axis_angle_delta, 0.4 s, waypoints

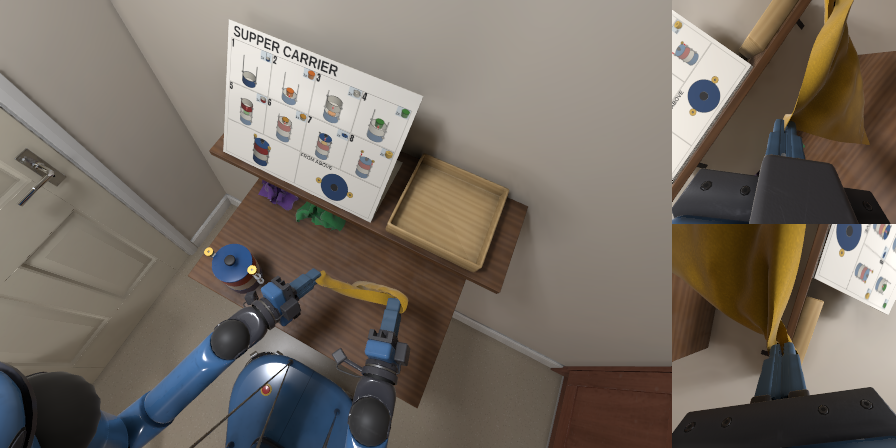R 463 -118 325, 97 18 -15, 6 46 89, 4. L 446 72 284, 91 -34 -24, -38 -42 -82, 2. Base. Camera 293 -51 1037, 36 17 -92, 47 -88 2

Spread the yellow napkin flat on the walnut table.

right position: -1.6 -0.3 -0.9; rotation: 0.99 0.04 0.13 10.3; gripper: 0.3
left position: -0.3 1.3 2.3; rotation: 0.88 -0.45 -0.14 10.5; gripper: 0.0
base: 0.0 0.0 0.0
